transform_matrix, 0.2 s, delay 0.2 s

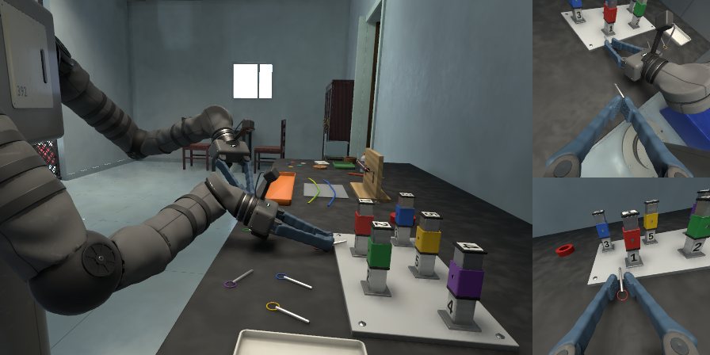R 648 -106 839, 88 -34 -34, -36 -93 0, 12. L 515 72 895, 22 -67 -71, -91 -41 11, 0. Camera 359 -707 1103, 25 95 -20, 97 -25 2
right matrix: 0.320 -0.360 0.876 0.648 -0.125 -0.933 -0.338 -0.106 0.939 -0.002 -0.344 0.839; gripper: 0.012
left matrix: 0.362 -0.906 0.222 0.515 -0.615 -0.410 -0.674 0.072 0.701 0.107 -0.705 0.895; gripper: 0.000

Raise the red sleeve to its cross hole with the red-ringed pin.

right matrix: 0.320 -0.361 0.876 0.648 -0.125 -0.933 -0.338 -0.106 0.939 -0.001 -0.344 0.841; gripper: 0.000
